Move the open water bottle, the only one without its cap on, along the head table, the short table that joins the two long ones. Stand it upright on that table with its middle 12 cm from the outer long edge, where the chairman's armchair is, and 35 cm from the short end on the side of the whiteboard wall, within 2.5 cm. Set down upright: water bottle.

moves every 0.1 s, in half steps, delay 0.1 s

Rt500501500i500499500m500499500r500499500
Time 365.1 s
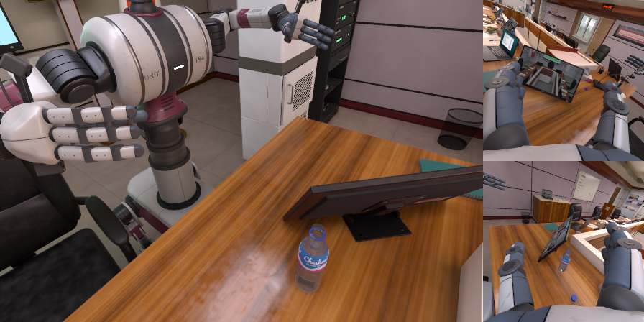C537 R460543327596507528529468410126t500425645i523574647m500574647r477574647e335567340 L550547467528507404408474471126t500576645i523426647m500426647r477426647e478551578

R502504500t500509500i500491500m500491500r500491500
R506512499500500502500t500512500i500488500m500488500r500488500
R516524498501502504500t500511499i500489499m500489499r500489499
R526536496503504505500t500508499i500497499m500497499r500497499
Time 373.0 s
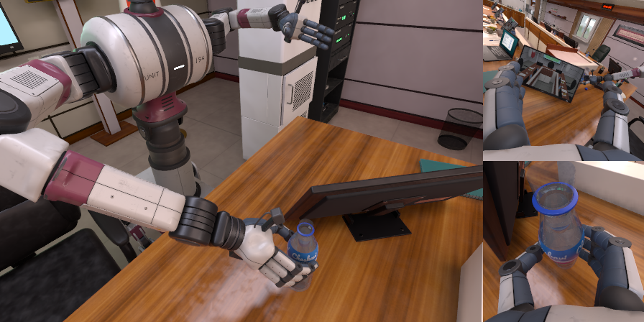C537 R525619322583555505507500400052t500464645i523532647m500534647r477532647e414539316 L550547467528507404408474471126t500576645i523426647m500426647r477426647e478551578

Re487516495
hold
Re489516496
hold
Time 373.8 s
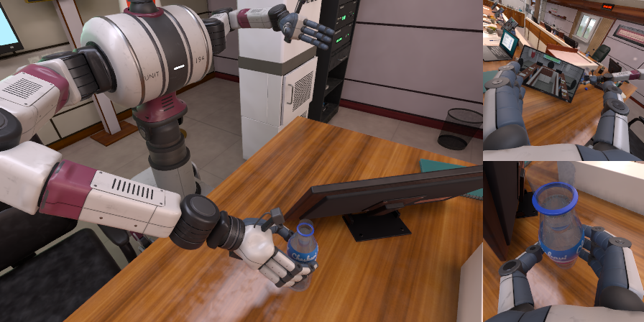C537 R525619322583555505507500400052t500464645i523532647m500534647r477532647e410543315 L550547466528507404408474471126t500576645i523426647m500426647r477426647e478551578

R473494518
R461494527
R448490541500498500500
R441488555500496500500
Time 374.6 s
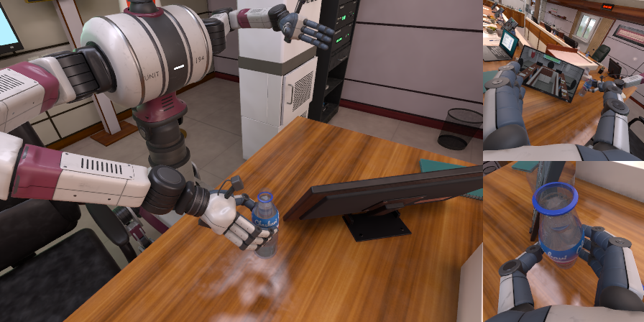C537 R506616345583555508510499401052t500464645i523532647m500534647r477532647e397539314 L550547467528507404408474472126t500576645i523426647m500426647r477426647e478551578

R495494606502492502500
R507496605500492500500
R518496605500490500500
R525496603500490500500
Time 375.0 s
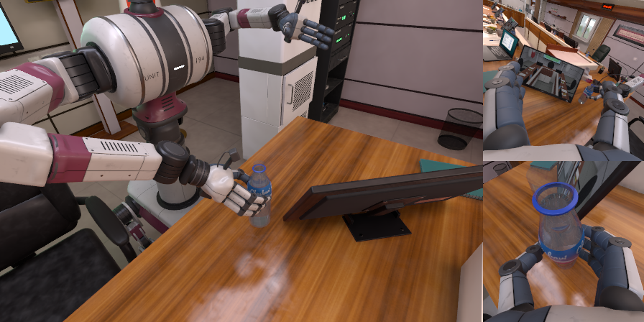C537 R507615368582555513516500401052t500464645i523532647m500534647r477531647e409540315 L550547467528507404408474471126t500576645i523426647m500426647r477426647e478551578

R531498602500490500500
R533500601500490502500
R535500601500492500500
R535498599502492500500
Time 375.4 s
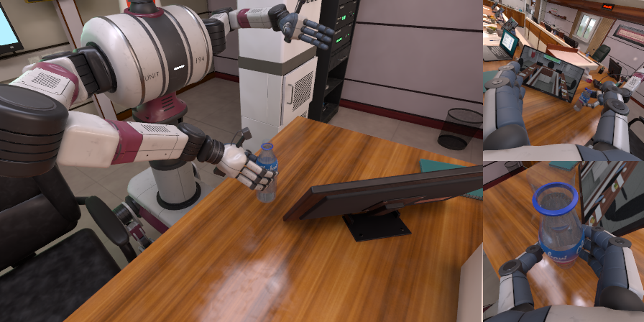C537 R514615390581556518523500403052t500464645i523532647m500534647r477532647e431541322 L550547467528507404408474471126t500576645i523426647m500426647r477426647e478551578

R535500599502492500500
R535500599500492500500e587514556
R535500601500492500500e581516559
R535500599500494500500
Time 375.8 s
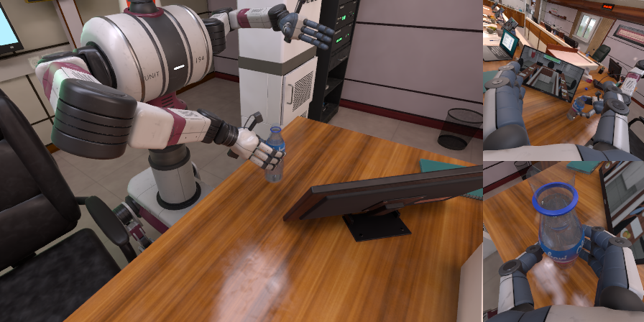C537 R522616412579556523528500404052t500464645i523532647m500534647r477532647e450544334 L550547467528507404408474471126t500576645i523426647m500426647r477426647e478551578

R535504599500494500500
R534504597500494500500
R533506591
R529508582
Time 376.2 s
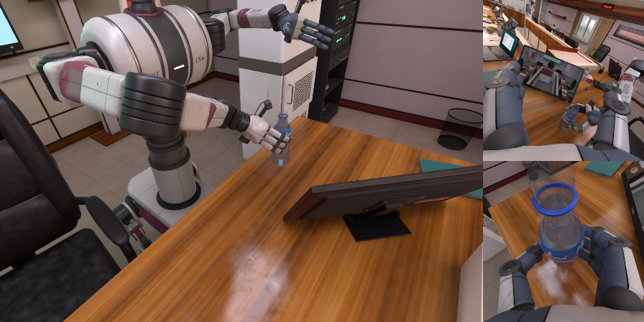C537 R530617432578556526531500405052t500464645i523532647m500534647r477532647e465547350 L550547467528507404408474471126t500576645i523426647m500426647r477426647e478551578

R523514566
R518518551
R512524534
R506526519
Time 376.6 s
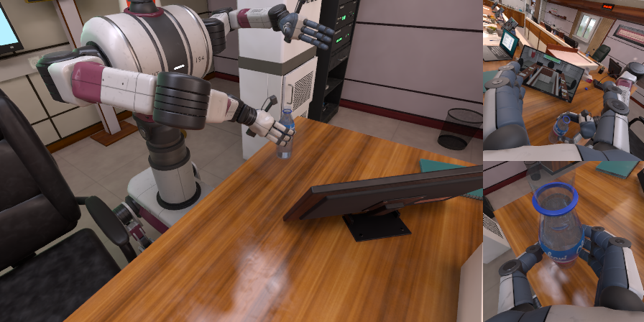C537 R534621444578556526531500405052t500464645i523532647m500534647r477531647e471552361 L550547467528507404408474471126t500576645i523426647m500426647r477426647e478551578

R502524508
R498518502
R498514500
R500510500
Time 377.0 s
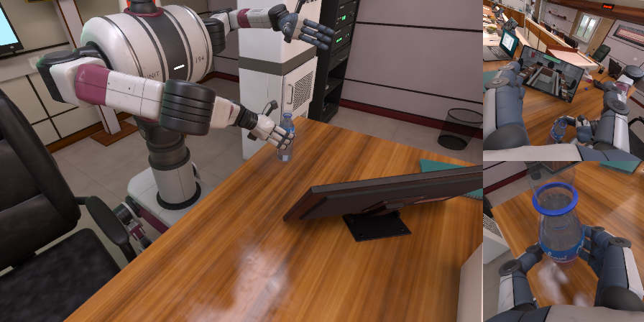C537 R534626445578556526531500405052t500464645i523532647m500534647r477531647e472556362 L550547467528507404408474471126t500576645i523426647m500426647r477426647e478551578

R500506500
hold
R498502498
hold
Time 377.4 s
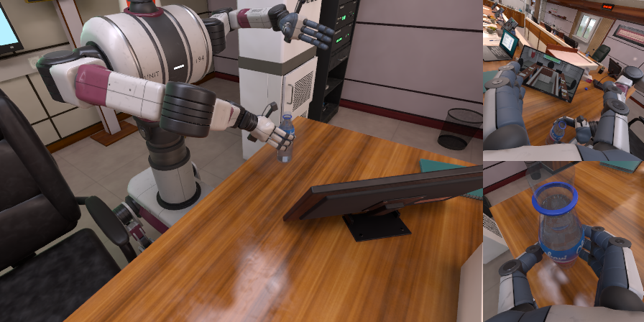C537 R534627445579556526532500405052t500464645i523532647m500534647r477531647e472556362 L550547467528507404408474471126t500576645i523426647m500426647r477426647e478551578

hold
hold
R500498500
hold
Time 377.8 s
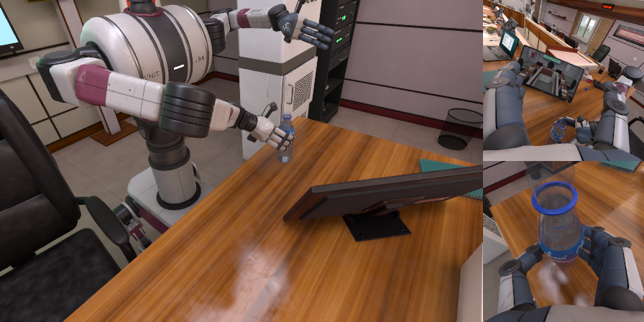C537 R534627445578556526531500405052t500464645i523532647m500534647r477531647e472556362 L550547467528507404408474471126t500576645i523426647m500426647r477426647e478551578

hold
hold
hold
hold
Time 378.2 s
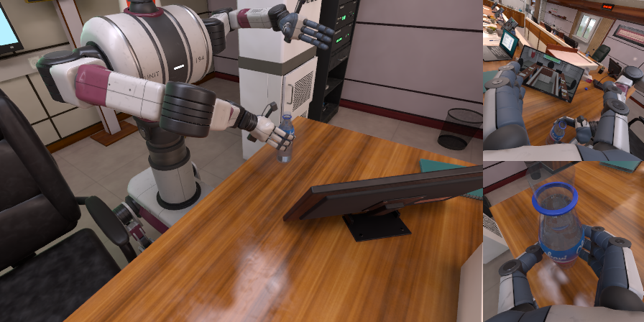C537 R534627445578556526532500405052t500464645i523532647m500534647r477531647e472556362 L550547467528507404408474471126t500576645i523426647m500426647r477426647e478551578

hold
hold
R500500500t500513498
Rt500506499i500499500m500499500r500499500
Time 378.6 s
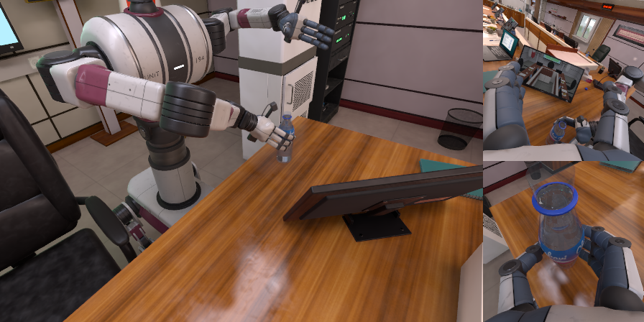C537 R534627445578556526532500405052t500464645i523532647m500534647r477531647e472556362 L550547467528507404408474471126t500576645i523426647m500426647r477426647e478551578

Rt500492501i500512501m500511501r500513501
Rt500481500i500522500m500520500r500522500
Rt500479499i500521499m500519499r500521499
Rt500485499r500513499
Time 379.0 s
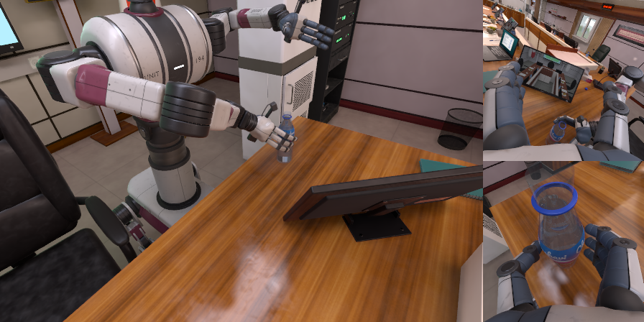C537 R534627445578556526532500405082t500450645i523550647m500550647r477550647e472556362 L550547467528507404408474471126t500576645i523426647m500426647r477426647e478551578

hold
Rm500502500
Ri500501500
hold
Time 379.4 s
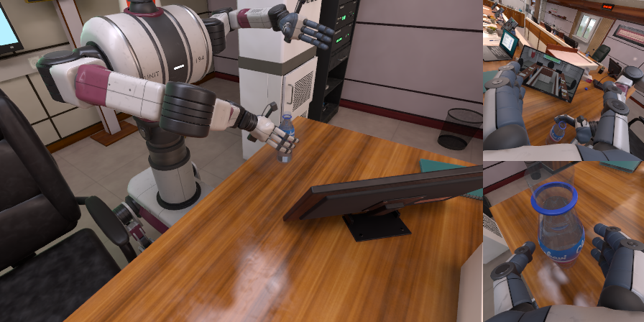C537 R534627445578556526532500405094t500443645i523555646m500555646r477555647e472556362 L550547467528507404408474471126t500576645i523426647m500426647r477426647e478551578

hold
hold
hold
R498500498
